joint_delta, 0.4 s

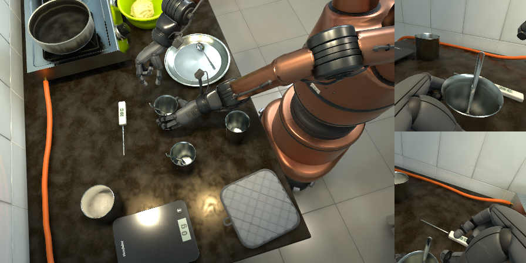R joints 8 68 33 56 122 -26 -126, 732 -20 178, 9 53 -84, 98 -18 -1, 12, tips 13 22 104, 13 57 105, 6 36 62, -9 34 55. L joints -2 72 3 79 13 -35 34, 705 22 66, 53 -63 -57, -76 -65 0, 81, tips 13 11 103, 17 -88 105, 3 -90 106, -11 -90 102. Torso joints 172. Camera 713 491 872, -8 -42 -91, -96 28 -4

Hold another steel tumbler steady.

R500528523458509498480499t500499499i500500500m500500500r500500500 L500500500499499500500500t500501501i500499500m500500500r500501500
